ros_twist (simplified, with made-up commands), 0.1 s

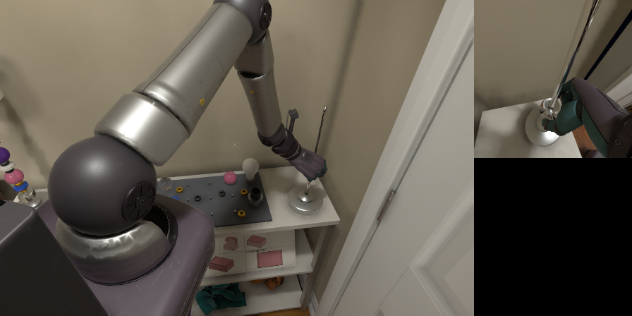R 599 -247 150, 42 -7 -91, -17 -99 0, 26, tips 15 18 124, 15 74 126, 6 45 63, -10 42 56, -22 41 51. Base. Camera -117 -219 765, 74 23 -64, 30 -95 0

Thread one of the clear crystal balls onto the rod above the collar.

twist: {linear: {x: -0.001, y: -0.001, z: -0.156}, angular: {x: 0.00, y: 0.00, z: 0.00}}
gripper: {position: 0.011}
thumb: {thumb_x: 0.000, thumb_y: 0.000, thumb_z: 0.000}
index: {index_x: 0.000, index_y: 0.000, index_z: 0.000}
middle: {middle_x: 0.000, middle_y: 0.000, middle_z: 0.000}
ring: {ring_x: 0.000, ring_y: 0.000, ring_z: 0.000}
little: {little_x: 0.000, little_y: 0.000, little_z: 0.000}
cmd_vel: {linear: {x: 0.000, y: 0.000}, angular: {z: 0.00}}
